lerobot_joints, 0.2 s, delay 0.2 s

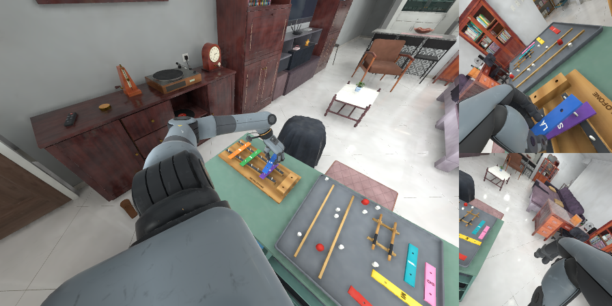R joints -31 69 75 126 95 -99 12, 336 -501 470, 0 0 -100, 100 0 0, 96, tips 17 -13 122, 29 106 123, 6 107 125, -18 107 121. L joints 13 70 -19 86 106 -62 -72, 526 428 92, 8 1 -100, -41 91 -3, 21, tips 18 -28 123, 25 -66 124, 6 -65 124, -14 -43 56. Torso joints 705. Base. Head 62 46. Camera 88 71 681, 33 61 -72, 88 -47 0
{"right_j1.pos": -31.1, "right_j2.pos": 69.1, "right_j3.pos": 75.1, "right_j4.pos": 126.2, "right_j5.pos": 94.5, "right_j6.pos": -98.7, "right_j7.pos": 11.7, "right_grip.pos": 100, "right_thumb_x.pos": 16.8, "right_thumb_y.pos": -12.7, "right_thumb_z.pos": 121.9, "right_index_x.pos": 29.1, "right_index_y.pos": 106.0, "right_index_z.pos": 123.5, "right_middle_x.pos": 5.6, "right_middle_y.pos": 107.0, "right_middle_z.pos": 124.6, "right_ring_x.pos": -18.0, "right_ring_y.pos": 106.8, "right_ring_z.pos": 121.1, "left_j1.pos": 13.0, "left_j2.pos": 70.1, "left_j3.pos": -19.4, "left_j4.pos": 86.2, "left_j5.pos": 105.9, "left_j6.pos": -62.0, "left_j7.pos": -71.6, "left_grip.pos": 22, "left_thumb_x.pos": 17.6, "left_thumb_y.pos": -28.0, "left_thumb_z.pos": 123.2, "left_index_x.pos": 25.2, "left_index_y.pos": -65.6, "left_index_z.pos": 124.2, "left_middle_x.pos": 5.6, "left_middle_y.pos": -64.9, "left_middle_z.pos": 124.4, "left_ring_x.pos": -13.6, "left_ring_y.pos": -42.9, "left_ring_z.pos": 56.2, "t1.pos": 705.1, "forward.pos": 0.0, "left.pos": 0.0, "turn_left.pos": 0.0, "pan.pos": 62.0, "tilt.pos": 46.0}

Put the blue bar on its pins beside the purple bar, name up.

{"right_j1.pos": -31.1, "right_j2.pos": 69.0, "right_j3.pos": 75.1, "right_j4.pos": 126.2, "right_j5.pos": 94.5, "right_j6.pos": -98.7, "right_j7.pos": 11.7, "right_grip.pos": 100, "right_thumb_x.pos": 16.8, "right_thumb_y.pos": -12.7, "right_thumb_z.pos": 121.9, "right_index_x.pos": 29.1, "right_index_y.pos": 105.9, "right_index_z.pos": 123.5, "right_middle_x.pos": 5.6, "right_middle_y.pos": 107.0, "right_middle_z.pos": 124.6, "right_ring_x.pos": -18.0, "right_ring_y.pos": 106.8, "right_ring_z.pos": 121.1, "left_j1.pos": 12.8, "left_j2.pos": 68.4, "left_j3.pos": -18.7, "left_j4.pos": 80.2, "left_j5.pos": 108.2, "left_j6.pos": -68.6, "left_j7.pos": -84.2, "left_grip.pos": 6, "left_thumb_x.pos": 19.5, "left_thumb_y.pos": -42.8, "left_thumb_z.pos": 119.2, "left_index_x.pos": 24.2, "left_index_y.pos": -59.0, "left_index_z.pos": 122.6, "left_middle_x.pos": 5.6, "left_middle_y.pos": -59.3, "left_middle_z.pos": 121.9, "left_ring_x.pos": -13.5, "left_ring_y.pos": -43.0, "left_ring_z.pos": 56.1, "t1.pos": 705.1, "forward.pos": 0.0, "left.pos": 0.0, "turn_left.pos": 0.0, "pan.pos": 62.0, "tilt.pos": 46.0}
